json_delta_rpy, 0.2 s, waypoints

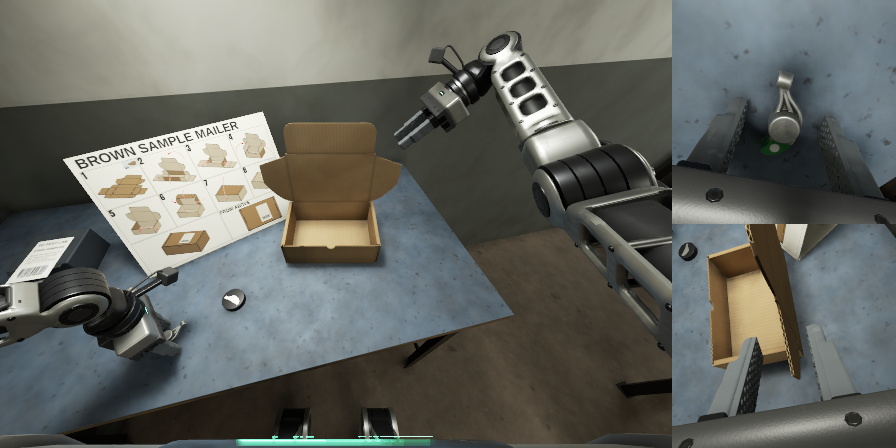R 600 -153 263, -5 71 -71, 100 1 -6, 36. L 250 348 15, 2 -2 -100, -73 -69 0, 57. Base. Head 0 49. Camera 118 0 517, 66 0 -75, 0 -100 0

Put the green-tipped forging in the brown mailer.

{"right": {"position": {"x": 0.2, "y": 0.0, "z": 0.2}}, "left": {"position": {"x": 0.1, "y": 0.1, "z": -0.1}, "grip": 0.15}, "head": {"pan": 0.1, "tilt": 0.0}}
